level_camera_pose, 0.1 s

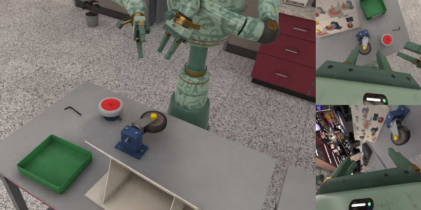R -35 574 1069, 17 48 -86, -9 88 47, 110. L 54 535 966, -45 86 -24, -47 0 88, 50. Base. Camera 966, 4 64 77, 100 -6 0
R491644517517548414491588547110 L513634491455586476453500588050 B500500500

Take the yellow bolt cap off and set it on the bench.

R491649517 L514639491455586476453500588050
